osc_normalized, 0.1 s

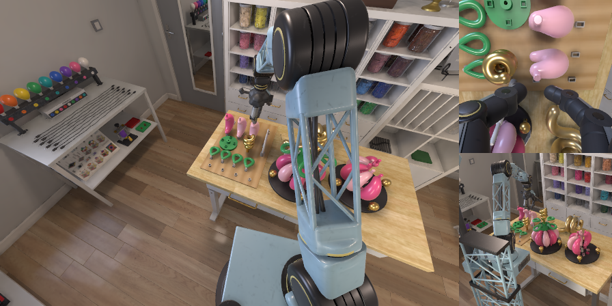R 746 241 224, 2 -1 -100, 98 -22 2, 23, tips 0 -24 176, 30 124 157, 0 22 178, -30 124 158. Base. Camera 13 221 848, 59 14 -79, 22 -97 0

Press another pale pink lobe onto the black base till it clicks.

[0.006, 0.016, -0.012, -0.001, 0.002, 0.024, 0.69, 0.000, 0.000, 0.000, 0.000, 0.000, 0.000, 0.000, 0.000, 0.000, 0.000, 0.000, 0.000, 0.000, 0.000, 0.000]
